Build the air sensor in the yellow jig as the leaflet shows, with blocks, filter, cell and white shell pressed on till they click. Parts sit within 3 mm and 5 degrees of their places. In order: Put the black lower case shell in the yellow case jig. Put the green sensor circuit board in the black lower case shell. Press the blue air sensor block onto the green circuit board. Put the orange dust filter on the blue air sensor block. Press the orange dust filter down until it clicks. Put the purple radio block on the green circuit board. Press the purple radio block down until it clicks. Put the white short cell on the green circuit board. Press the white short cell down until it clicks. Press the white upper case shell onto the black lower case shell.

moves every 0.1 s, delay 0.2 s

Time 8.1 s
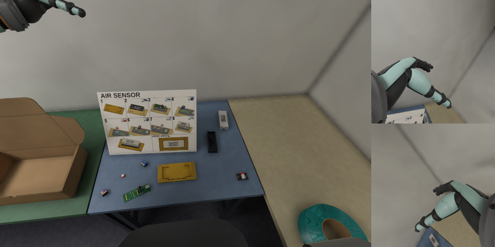C552 R610527318451520585587519545081t513490603i518589604m503590605e629547206 L457519349599516501498519402081t513510603i518411604m503411605e379563278 E496551

hold
hold
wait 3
R500499499
R502502500499500499500
R506508501497499497500e502509504
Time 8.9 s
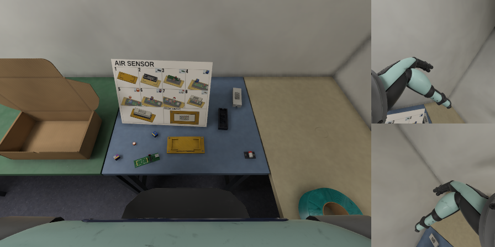C557 R616526312457520588590519539081t513490603i518589604m503590605e627545199 L465517353599516494491520402081t513510603i518411604m503411605e383561288 E500557

R510515502496497496500e503518506
R513523504494495494500e502522507
R513532507491493492500e504529513
R510539512490490490500e504531518
R504547516489485489500e503536523
